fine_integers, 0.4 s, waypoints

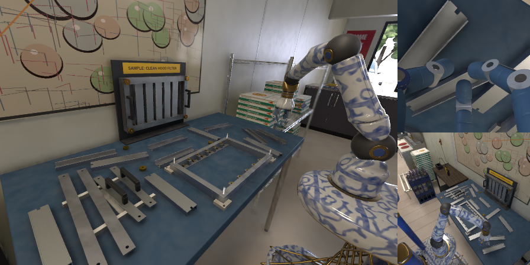R 362 -295 984, 0 -1 -100, 29 96 -1, 16, tips 0 -20 146, 12 7 145, -12 7 145. Base. Camera 334 769 1301, 41 -82 -39, -88 -47 7
36225,-29527,98434,-4572,-31041,102,1560,0,-2032,14564,1163,689,14514,-1167,689,14514,0,0,0

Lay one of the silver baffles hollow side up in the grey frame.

36351,-29564,98381,-4572,-31029,97,1993,0,-1814,14651,1532,871,14621,-1537,870,14621,6350,2972,-1916
